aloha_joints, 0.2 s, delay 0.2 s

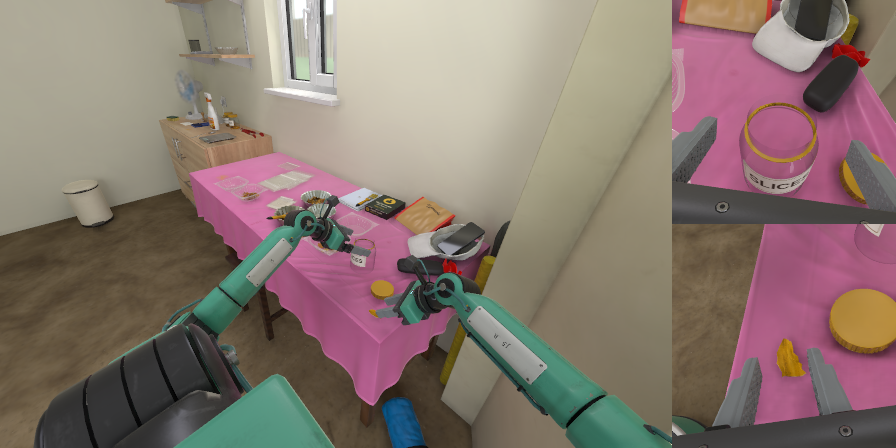R joints 68 -16 -84 53 -82 51 -48, 540 363 46, -18 70 -69, 97 24 0, 39. L joints 5 47 18 97 -108 60 -29, 623 556 114, 80 -27 -53, -32 -95 0, 110. Torso joints 545. Camera 113 71 618, 56 64 -53, 75 -66 0
[0.083, 0.821, 0.319, 1.685, -1.886, 1.050, -0.499, 1.00, 1.182, -0.277, -1.467, 0.927, -1.427, 0.891, -0.842, 0.36, 0.545]

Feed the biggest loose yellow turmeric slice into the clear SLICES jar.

[0.085, 0.642, 0.346, 1.567, -1.768, 0.862, -0.809, 1.00, 1.150, -0.345, -1.462, 0.807, -1.414, 0.892, -0.924, 0.36, 0.545]
